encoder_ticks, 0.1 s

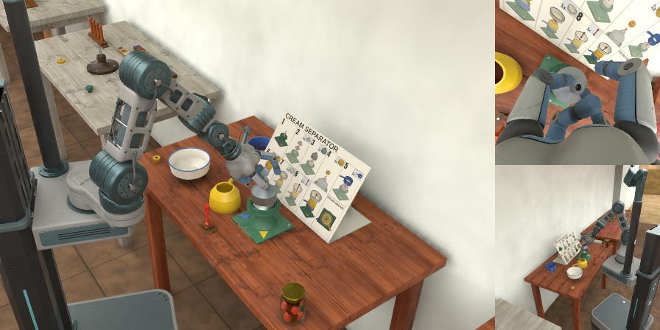R joints 61 -89 16 133 11 -2 106, 550 -2 165, 57 9 -81, 16 -99 1, 21, tips 0 -21 157, 52 0 157, 0 19 159, 23 0 98. Torso joints 550. Base. Camera 197 -1358 1216, 18 80 -58, 98 -22 0
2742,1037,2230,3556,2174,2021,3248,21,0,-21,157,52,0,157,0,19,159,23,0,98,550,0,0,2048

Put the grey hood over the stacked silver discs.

2740,1037,2254,3561,2175,1992,3256,7,0,-12,153,52,0,157,0,5,152,23,0,99,550,0,0,2048
